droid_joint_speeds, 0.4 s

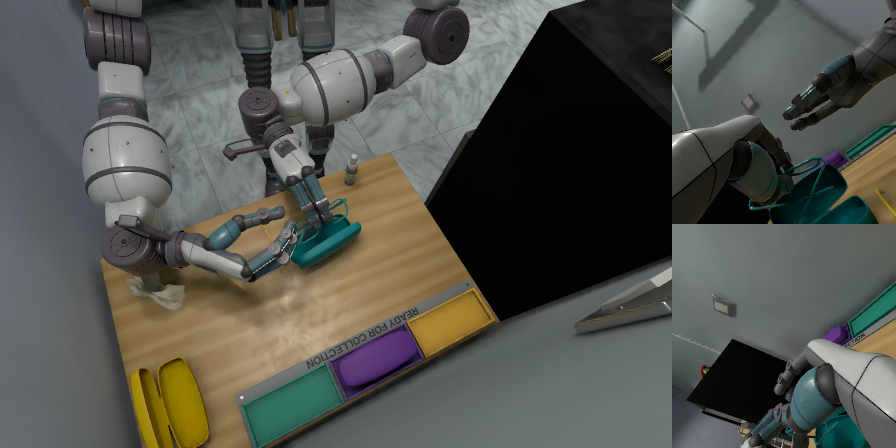R joints 31 17 -18 69 113 -76 6, 635 -35 178, -52 84 11, 83 53 -13, 12, tips 21 41 153, 34 74 155, 9 74 154. L joints 31 20 -71 99 -62 -97 86, 596 36 112, 67 43 -61, -58 -21 -79, 0, tips 22 -47 153, 33 -67 154, 10 -67 154. Torso joints 562. Base. Camera 908 -6 743, -42 10 -90, 11 99 6

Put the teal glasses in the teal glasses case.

[0.00, 0.00, 0.00, 0.00, 0.00, 0.00, 0.00, 0.90, 0.000, 0.000, 0.000, 0.000, 0.000, 0.000, 0.000, 0.000, 0.000, -0.01, -0.03, -0.03, -0.14, -0.11, 0.02, 0.11, 1.00, 0.000, 0.000, 0.000, 0.000, 0.000, 0.000, 0.000, 0.000, 0.000, 0.000, 0.000, 0.000, 0.000]
